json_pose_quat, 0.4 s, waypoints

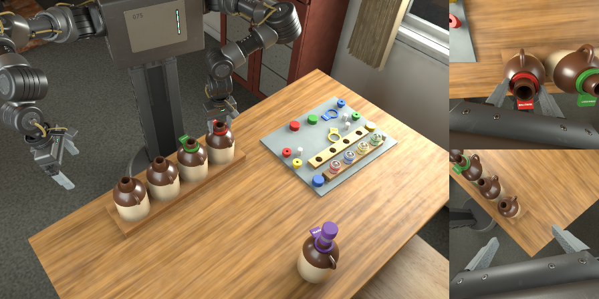R 602 -394 389, 6 25 -97, 97 -26 0, 110. L 442 111 191, 0 0 -100, -1 -100 0, 59. Base. Camera 1370 -266 1234, -60 26 -76, 39 92 0
{"right": {"position": [0.602, -0.394, 0.389], "rotation": [0.079, -0.786, -0.605, -0.102], "gripper": 0.110}, "left": {"position": [0.442, 0.111, 0.191], "rotation": [0.002, 1.000, -0.003, -0.002], "gripper": 0.059}, "base": [0.000, 0.000, 0.000]}

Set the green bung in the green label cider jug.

{"left": {"position": [0.441, 0.111, 0.200], "gripper": 0.067}}
